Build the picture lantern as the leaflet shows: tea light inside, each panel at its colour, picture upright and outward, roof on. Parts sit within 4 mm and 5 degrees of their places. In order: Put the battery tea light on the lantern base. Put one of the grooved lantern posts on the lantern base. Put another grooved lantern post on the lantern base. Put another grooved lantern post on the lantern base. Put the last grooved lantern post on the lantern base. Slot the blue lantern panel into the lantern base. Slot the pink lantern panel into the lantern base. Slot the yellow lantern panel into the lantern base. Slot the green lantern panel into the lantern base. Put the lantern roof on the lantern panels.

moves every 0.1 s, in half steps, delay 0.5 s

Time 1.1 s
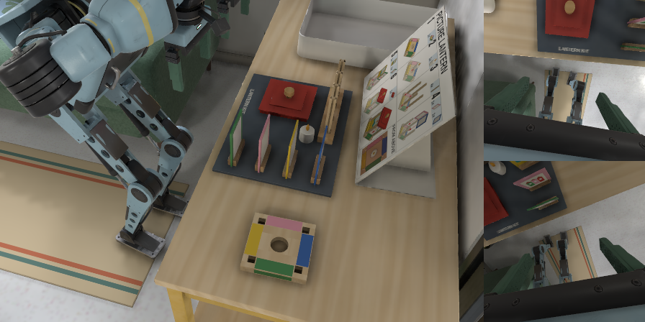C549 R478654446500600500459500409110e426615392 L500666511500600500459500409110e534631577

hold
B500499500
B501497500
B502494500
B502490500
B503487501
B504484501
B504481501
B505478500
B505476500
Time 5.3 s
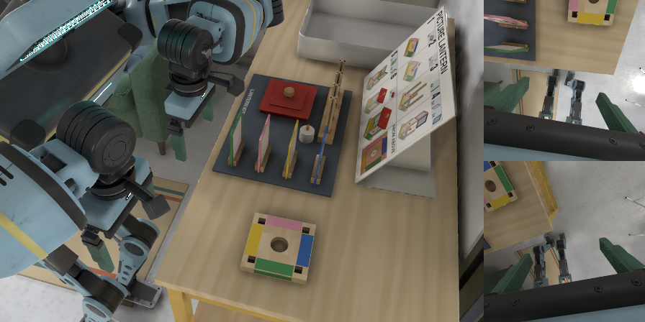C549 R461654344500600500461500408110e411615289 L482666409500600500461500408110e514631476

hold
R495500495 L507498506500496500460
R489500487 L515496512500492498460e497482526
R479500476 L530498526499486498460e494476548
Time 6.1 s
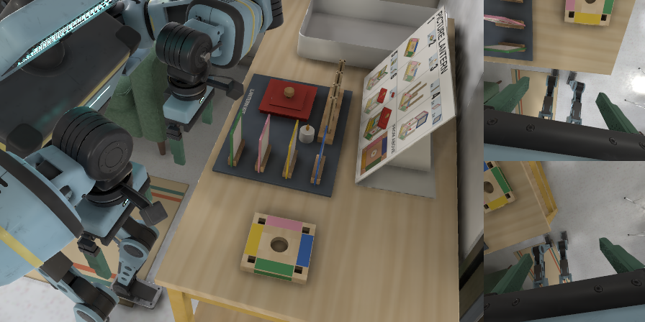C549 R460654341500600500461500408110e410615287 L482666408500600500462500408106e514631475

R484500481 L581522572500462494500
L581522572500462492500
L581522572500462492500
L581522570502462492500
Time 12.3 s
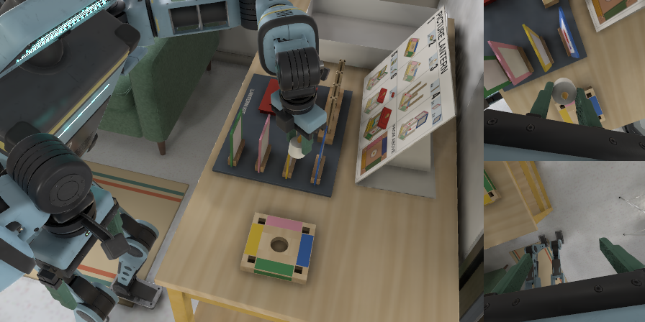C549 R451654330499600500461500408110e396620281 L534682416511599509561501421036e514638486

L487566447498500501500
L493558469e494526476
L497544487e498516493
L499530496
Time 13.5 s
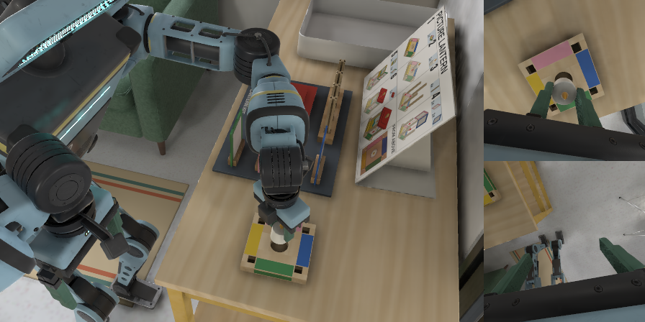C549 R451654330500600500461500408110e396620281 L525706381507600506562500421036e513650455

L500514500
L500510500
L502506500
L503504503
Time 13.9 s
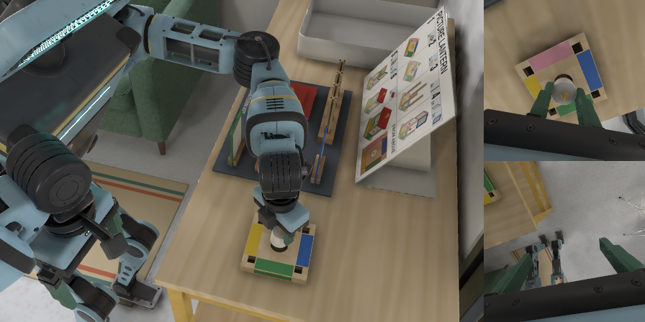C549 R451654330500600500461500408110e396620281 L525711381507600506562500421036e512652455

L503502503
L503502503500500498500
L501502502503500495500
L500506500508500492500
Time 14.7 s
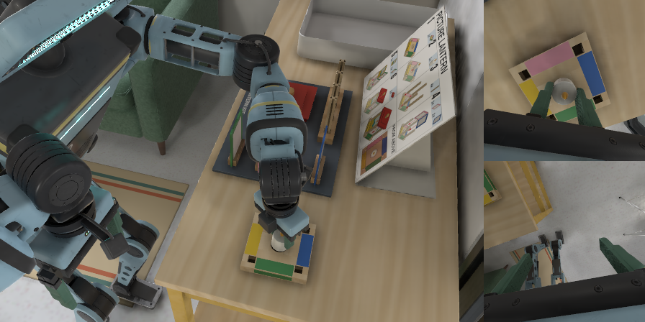C549 R451654330500600500461500408110e396620281 L526714382508599506562500421036e512654455

L498510500503500497500
hold
hold
hold
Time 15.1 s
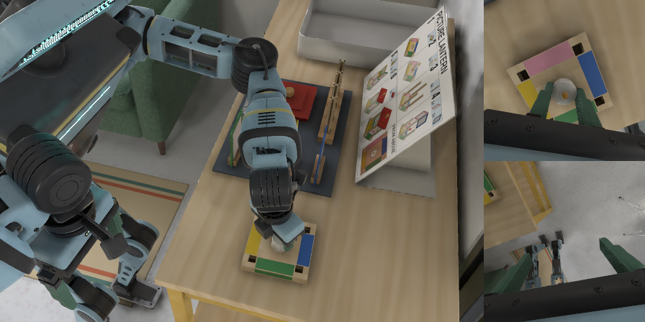C549 R451654330500600500461500408110e396620281 L525716381516598512561500421036e511654452

L500502500500500502515
hold
hold
hold
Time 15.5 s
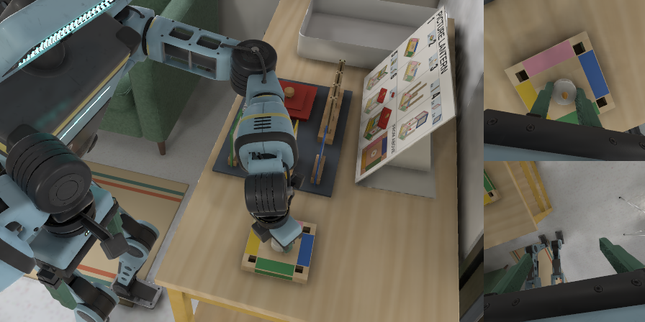C549 R451654330500600500461500408110e396620281 L525718381518597514561500421036e511654450

hold
hold
L500492500500500500495
L500480500
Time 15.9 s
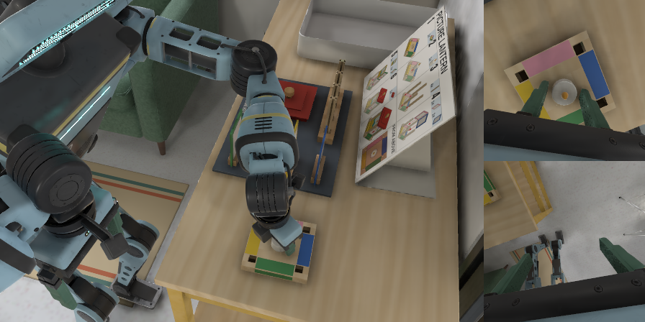C549 R451654330500600500461500408110e396620281 L525718381517598514561500421051e511654450

L500460502e503474505
L501444504500502500500e504464509
L508426517500506500500e507458520
L514418533500510502500e511458538
L523426555497516503500e516464568
L530444576497524505500e515470585
L535460588496528507500
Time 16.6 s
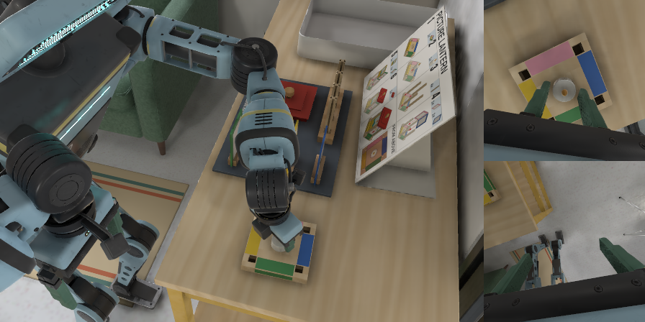C549 R451654330500600500461500408110e396620281 L525713381517598514561500421046e511652451

L538470592496530507500
L537478596498530508500
L540478595498530508500
L540478595498530508500
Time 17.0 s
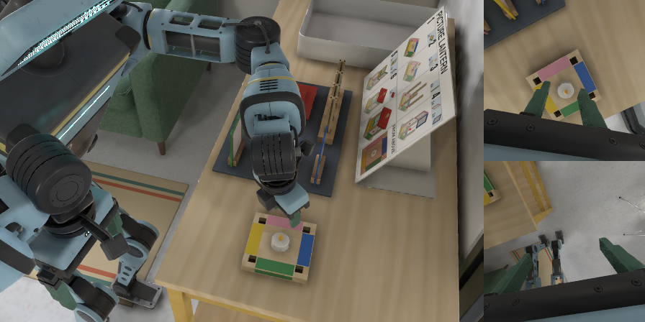C549 R451654330500600500461500408110e396620281 L528697388517598511555500416046e514643459

L537478596500530506500e482488584
L537478596500530506500
L538478594500530508500
L539484597500532508500
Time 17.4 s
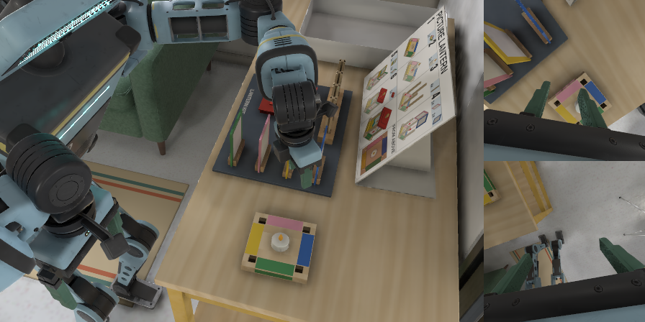C549 R451654330500600500461500408110e396620281 L537690408514599505535500406046e515641481

L539484597500532506500
L539490599500530506500
L537496596500530506500
L533508587502528507500e483502533
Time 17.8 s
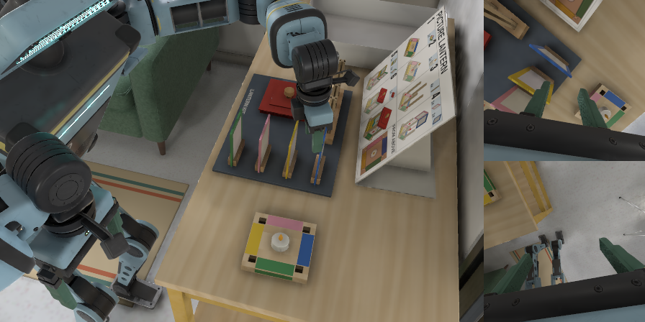C549 R451654330500600500461500408110e396620281 L545685428510599501513500401046e512639499

L529520573502524507500e488500524
R500500500 L519538548501516502500
L511552523
L504560507
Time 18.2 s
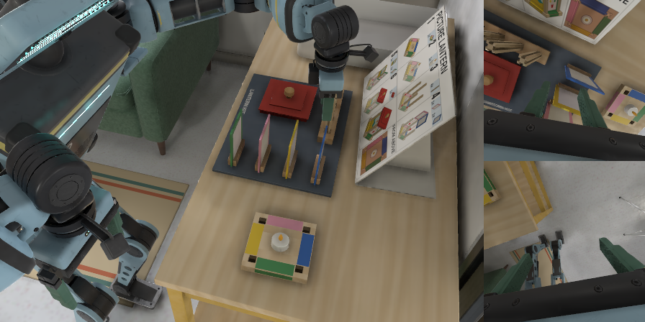C549 R451654330500600500461500408110e396620281 L554682449505600499490500400046e507640512

L501560502502500500500
L500546500
L500528498
hold
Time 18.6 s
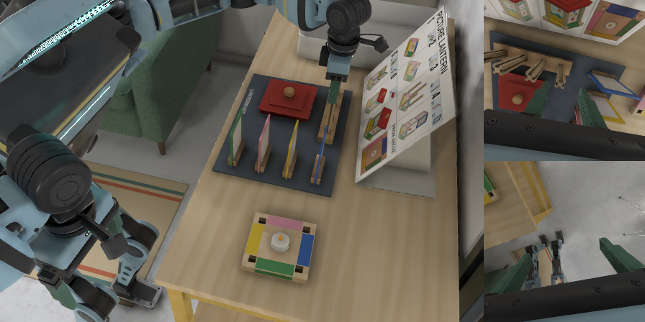C549 R451654330500600500461500408110e396620281 L560686465500600500473500404046e504642518

L500502500
L500500500
hold
L500500500500500500460
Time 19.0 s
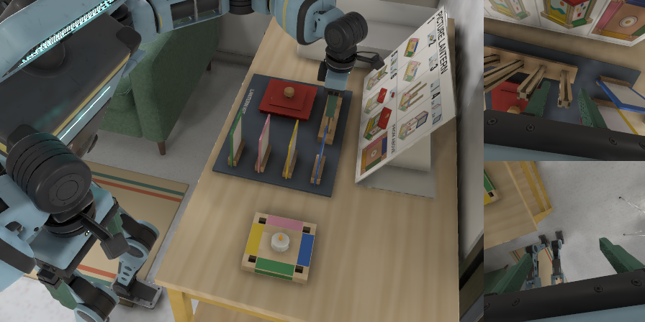C549 R451654330500600500461500408110e396620281 L560698466500600500473500404046e504646518

L500500500500500500460
L500500500500500500461
hold
hold
hold
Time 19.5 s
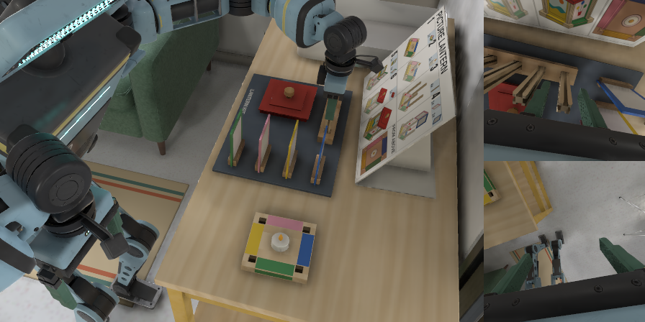C549 R451654330500600500461500408110e396620281 L560700466500600500473500404046e504647519

hold
hold
L500492500
L500480500
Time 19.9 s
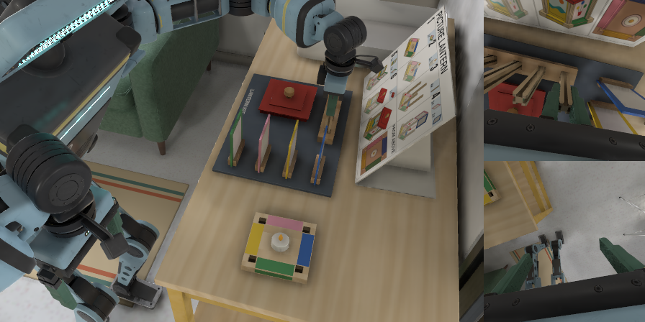C549 R451654330500600500461500408110e396620281 L560700466500600500473500404015e504647519

L500460500
L499442498
L497424495
L495410488e502462490
L487404478e506456483
L480406464
L469424444500500498500
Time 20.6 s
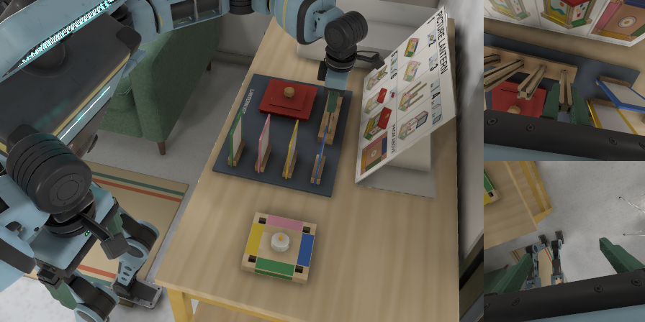C549 R451654330500600500461500408110e396620281 L560695466500600500473500404015e504645518

L460446430501500496500
L455474418503500497500
L453496409502498499500e518490455
L452512407502498499500e516490455
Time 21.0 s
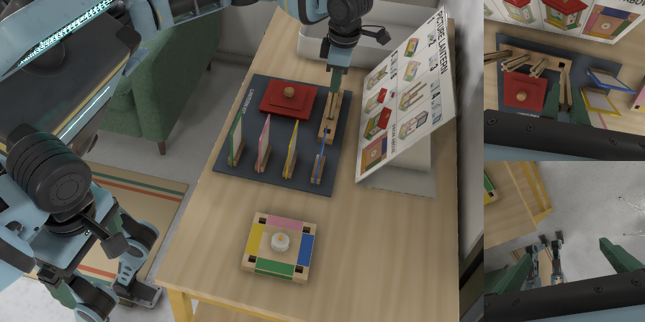C549 R451654330500600500461500408110e396620281 L559677463500600500473500404015e505638516

L451520409501500496500
L451526409501500496500
L453524409501498496500
L453526409
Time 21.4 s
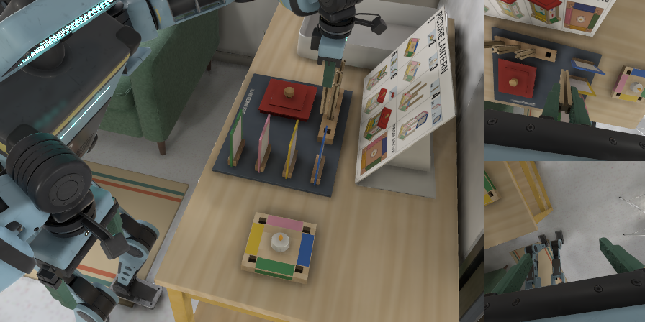C549 R451654330500600500461500408110e396620281 L551665449503600501473502404015e508633509

L451526409502500499500
L451526411503500497500e511496424
L453526411501498496500
L453526409501498496500
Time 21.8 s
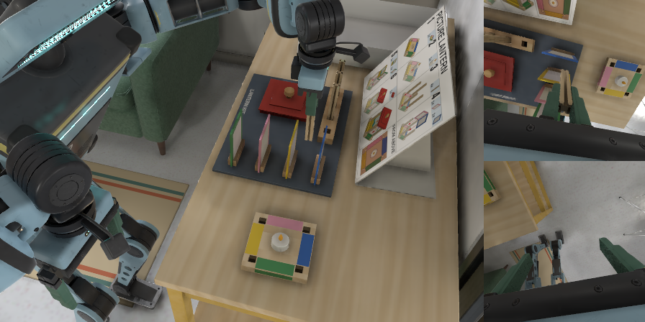C549 R451654330500600500461500408110e396620281 L540669430505600503474504404015e511632498

L453528409501500496500
L453528411501500496500
L452530413501500496500e488506410
L454532416503500497500e483504415
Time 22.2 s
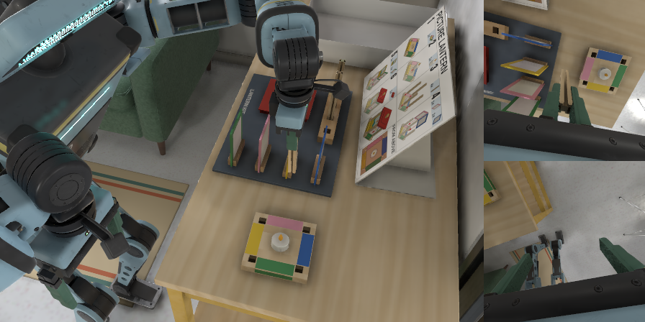C549 R451654330500600500461500408110e396620281 L529674410507600505474507404015e514633483

L458534421501498496500e480508418
L467536436
L475534452500500498500
L486528474
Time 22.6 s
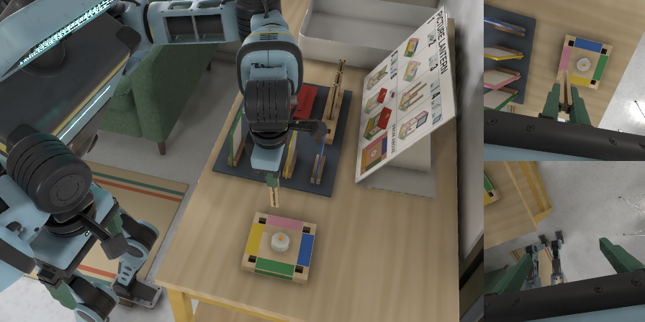C549 R451654330500600500461500408110e396620281 L519680391510599506476508403015e514634464

L495520488
L499512498
hold
hold
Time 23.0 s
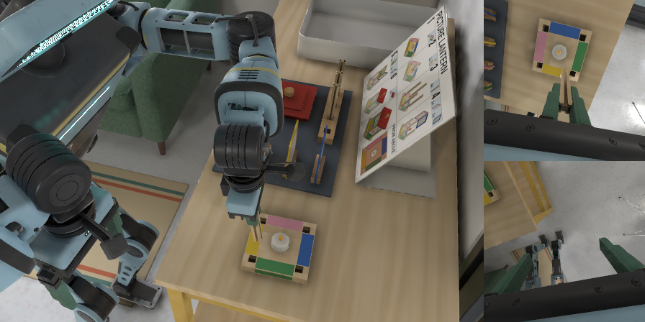C549 R451654330500600500461500408110e396620281 L510687374512599508477510403015e510636447

hold
L502516500
L502532500
L502530500
